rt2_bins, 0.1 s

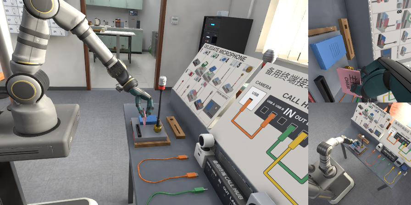R 455 -9 909, 1 -59 -81, 100 1 0, 0, tips 13 32 104, 20 44 105, 6 45 105. Base. Camera 331 -648 1266, 22 88 -42, 98 -20 8

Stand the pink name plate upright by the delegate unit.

0 126 127 126 128 128 128 255 128 128 128 128 128 128 128 128 128 128 128 128
